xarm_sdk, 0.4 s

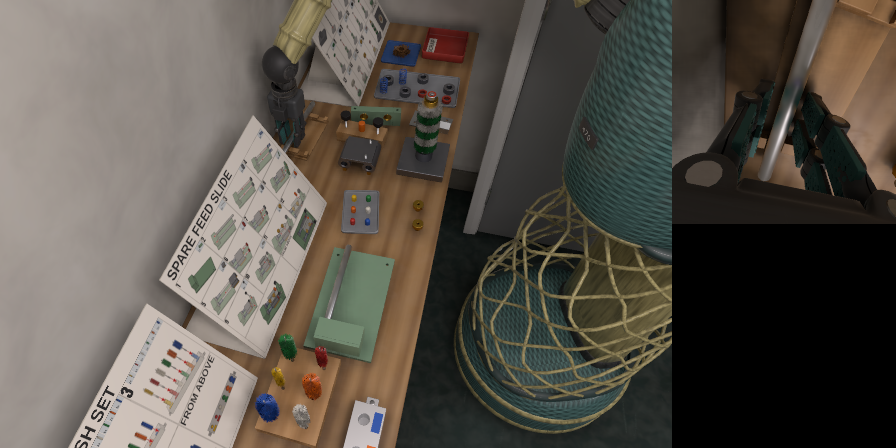R 754 -398 32, 0 0 -100, -89 46 0, 31. Base. Camera 694 617 1021, -2 -58 -82, -99 11 -5
arm.set_servo_cartesian([753.7, -397.6, 31.5, -180.0, 0.1, -117.5])
arm.set_gripper_position(234)
base.move(0.0, 0.0, 0.0)

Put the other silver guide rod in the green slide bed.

arm.set_servo_cartesian([753.7, -397.9, 35.8, -179.9, 0.1, -117.5])
arm.set_gripper_position(0)
base.move(0.1, 0.0, 0.0)
